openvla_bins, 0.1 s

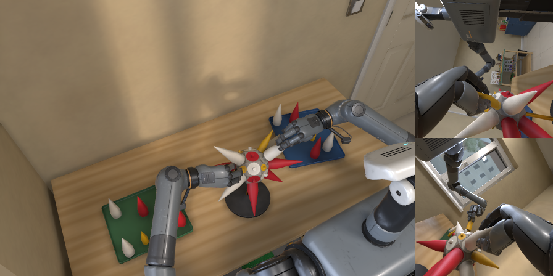R 250 24 1156, -69 54 49, -61 -5 -79, 17, tips 16 30 123, 25 63 125, 6 63 124, -14 42 56. L 84 115 1127, 58 -14 80, -81 2 59, 9, tips 17 -32 123, 24 -58 125, 6 -57 125, -14 -43 56. Base. Camera 1253, -3 -62 -78

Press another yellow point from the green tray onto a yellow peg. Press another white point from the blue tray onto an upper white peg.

127 129 129 128 128 128 6 128 128 128 128 128 128 128 128 128 128 128 128 129 127 130 128 128 128 0 128 128 128 128 128 128 128 128 128 128 128 128 128 128 128
